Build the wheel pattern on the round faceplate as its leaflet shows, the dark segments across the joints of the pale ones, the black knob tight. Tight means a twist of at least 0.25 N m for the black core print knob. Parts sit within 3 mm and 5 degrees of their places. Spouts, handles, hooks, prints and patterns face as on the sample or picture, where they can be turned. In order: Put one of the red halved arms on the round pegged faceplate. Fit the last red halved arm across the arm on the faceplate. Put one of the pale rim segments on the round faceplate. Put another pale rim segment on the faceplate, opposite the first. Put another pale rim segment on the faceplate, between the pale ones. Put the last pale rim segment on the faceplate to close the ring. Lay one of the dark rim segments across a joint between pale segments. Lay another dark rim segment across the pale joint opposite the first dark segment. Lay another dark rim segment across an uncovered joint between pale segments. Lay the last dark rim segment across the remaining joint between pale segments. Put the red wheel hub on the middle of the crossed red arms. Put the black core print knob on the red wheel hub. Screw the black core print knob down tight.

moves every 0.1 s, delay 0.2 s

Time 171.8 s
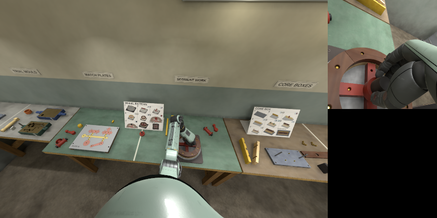C545 R553713363499600500591500460031t520530649i531579650m508580650r486552568e508657287 E491545

R499500499500459499500m500504500
R500501500501461499500m500502500
R500501500501462500500t499500500i500502500r500498505
R500500499501464500500i500501500r500499506
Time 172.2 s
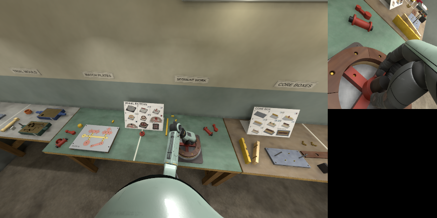C545 R553713364500600499598500520037t520527649i531583650m508584650r486552568e506664270 E491545

R500500499501467500500r500499506
R500500500501469501500r500499506
R500500500501471501500r500498505
R500500500501472500500r500498505
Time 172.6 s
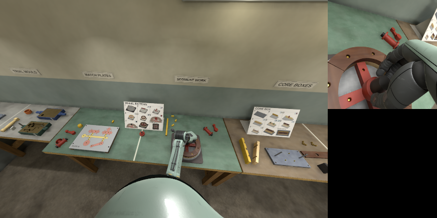C545 R553713363500600499575500566037t519528649i531584650m508584650r486550575e506667260 E491545

R500501500500472500500
R500500500500472500500t500501499
R500500500501472501500
R500500500501472501500t500501500i500499500
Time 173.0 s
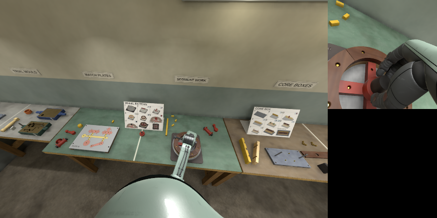C545 R552713363501600500535500594036t519528649i531584650m508584650r486548580e507667257 E491545

R500500500500471500500
R500500500500470500500
R501500500500469500500
R501500500499467501500
